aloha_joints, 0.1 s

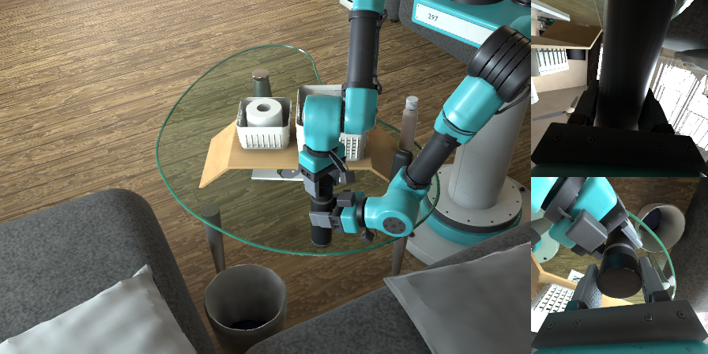R joints -16 82 68 -30 40 132, 730 15 193, 0 0 -100, 100 0 0, 51. L joints 7 92 79 -69 -55 -1, 732 12 107, 47 -84 -25, 87 49 0, 51. Camera 1360 697 1031, -43 -62 -66, -79 61 -6
[0.128, 1.599, 1.381, -1.209, -0.952, -0.023, 0.55, -0.288, 1.424, 1.188, -0.527, 0.702, 2.296, 0.54]

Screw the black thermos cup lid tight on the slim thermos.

[0.123, 1.598, 1.388, -1.183, -0.948, -0.037, 0.44, -0.286, 1.424, 1.190, -0.532, 0.690, 2.525, 0.43]
